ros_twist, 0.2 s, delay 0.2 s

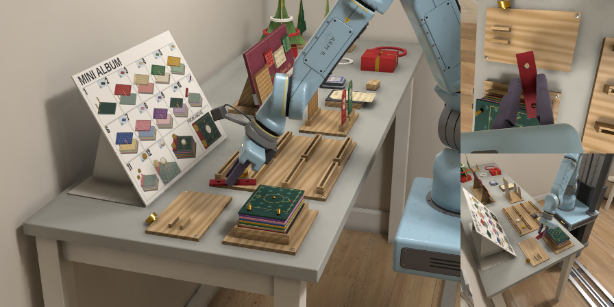R 496 282 75, 54 21 -82, 31 -95 -3, 23. Camera 22 1585 683, 32 -87 -38, -94 -34 -2

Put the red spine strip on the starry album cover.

twist: {linear: {x: -0.163, y: 0.097, z: 0.015}, angular: {x: 0.05, y: 0.00, z: -0.59}}
gripper: {position: 0.000}
